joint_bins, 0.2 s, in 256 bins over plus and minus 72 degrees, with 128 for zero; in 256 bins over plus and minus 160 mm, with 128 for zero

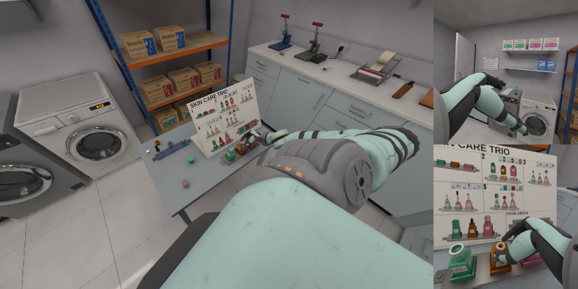R joints -48 67 4 108 6 -8 118, 254 -509 79, 45 44 -78, 70 -71 0, 15, tips 13 20 105, 13 58 106, 5 37 61. L joints -45 55 69 130 118 -44 49, 283 452 471, 65 -61 -46, -76 -51 -40, 81, tips 13 10 103, 18 -89 104, 3 -89 105. Torso joints 410. Base. Head -49 51. Camera 42 -57 657, 41 -47 -78, -75 -66 0

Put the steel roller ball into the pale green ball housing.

126 129 130 130 129 127 129 47 128 128 128 128 128 128 128 128 128 128 128 128 128 128 128 128 255 128 128 128 128 128 128 128 128 128 128 128 128 128 128 128
